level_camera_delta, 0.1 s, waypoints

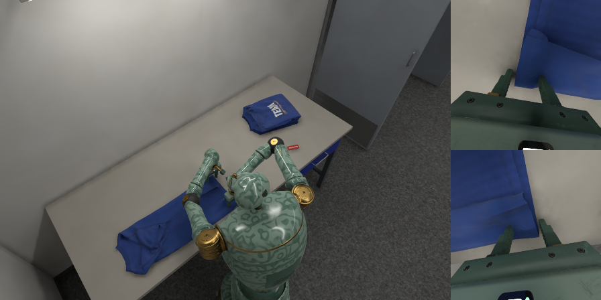R 9 1527 849, -4 100 -5, 79 6 61, 54. L -122 1527 1023, -5 100 -5, -79 -7 -61, 54. Base. Camera 2342, -2 77 63, 100 3 0

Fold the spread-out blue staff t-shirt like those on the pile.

R500500500500500500499 L500500500500500500501 B500500500
